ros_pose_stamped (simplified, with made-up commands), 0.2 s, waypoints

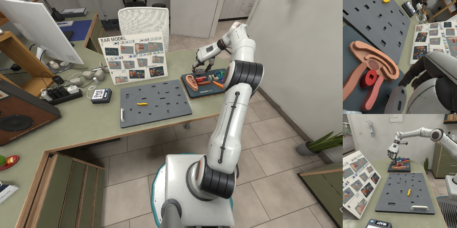R 755 -59 81, 25 4 -97, -11 99 1, 48, tips 22 20 177, 21 114 178, 9 64 89, -14 61 80, -31 60 72. Camera 13 156 602, 56 0 -83, 0 -100 0
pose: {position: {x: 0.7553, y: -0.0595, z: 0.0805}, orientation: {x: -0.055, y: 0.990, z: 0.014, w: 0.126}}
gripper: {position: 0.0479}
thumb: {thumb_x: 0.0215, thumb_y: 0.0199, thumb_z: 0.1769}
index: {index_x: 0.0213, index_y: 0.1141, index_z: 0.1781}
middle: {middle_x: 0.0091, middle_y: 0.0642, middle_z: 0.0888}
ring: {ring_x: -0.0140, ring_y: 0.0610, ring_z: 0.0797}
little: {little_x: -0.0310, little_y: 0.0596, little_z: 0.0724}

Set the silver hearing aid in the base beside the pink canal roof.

pose: {position: {x: 0.7563, y: -0.0608, z: 0.0685}, orientation: {x: -0.055, y: 0.991, z: 0.011, w: 0.125}}
gripper: {position: 0.0329}
thumb: {thumb_x: 0.0223, thumb_y: 0.0336, thumb_z: 0.1757}
index: {index_x: 0.0223, index_y: 0.1011, index_z: 0.1771}
middle: {middle_x: 0.0092, middle_y: 0.0642, middle_z: 0.0887}
ring: {ring_x: -0.0142, ring_y: 0.0615, ring_z: 0.0794}
little: {little_x: -0.0303, little_y: 0.0589, little_z: 0.0724}
